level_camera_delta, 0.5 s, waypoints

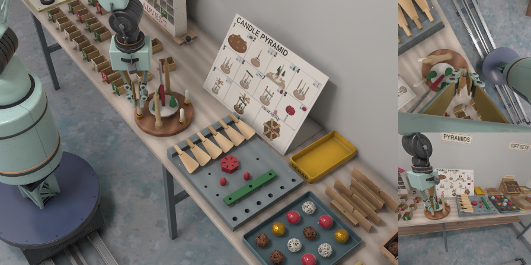R -212 1198 1190, 0 100 0, -100 0 1, 12. Base. Camera 1281, -1 75 66, 100 1 0

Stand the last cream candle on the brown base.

R500510500500500500488 B500500500
